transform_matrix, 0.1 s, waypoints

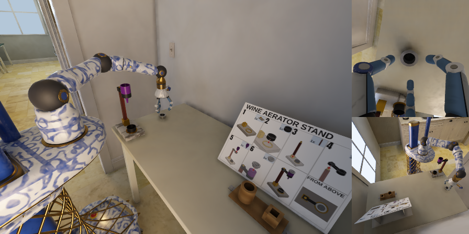R 628 -80 76, 0 0 -100, -51 -86 0, 75, tips 0 -46 146, 39 23 147, -39 23 147. Base. Camera -169 -640 562, 76 43 -50, 50 -87 1
matrix: 0.862 -0.507 0.001 0.628 -0.507 -0.862 -0.004 -0.080 0.003 0.003 -1.000 0.076; gripper: 0.075; thumb: 0.000 -0.046 0.146; index: 0.039 0.023 0.147; middle: -0.039 0.023 0.147
base: 0.000 0.000 0.000

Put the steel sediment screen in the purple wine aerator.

matrix: 0.862 -0.507 0.001 0.629 -0.507 -0.862 -0.004 -0.078 0.003 0.003 -1.000 0.064; middle: -0.039 0.022 0.147
base: 0.000 0.001 0.000
